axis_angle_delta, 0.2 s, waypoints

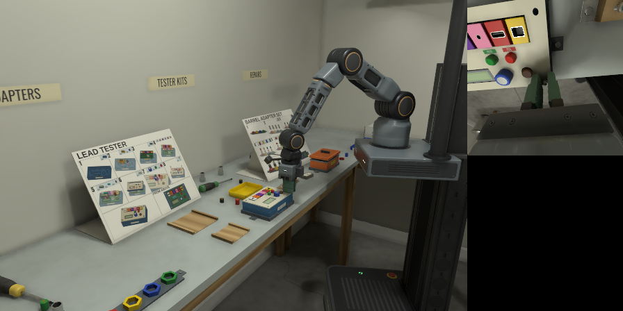R 464 246 61, 0 0 -100, -38 -92 0, 13. Base. Camera 479 1469 540, 15 -95 -28, -99 -16 -1

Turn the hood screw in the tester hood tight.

position: 0.0 -0.1 0.0; rotation: 0.00 0.00 1.00 29.1; gripper: 0.0
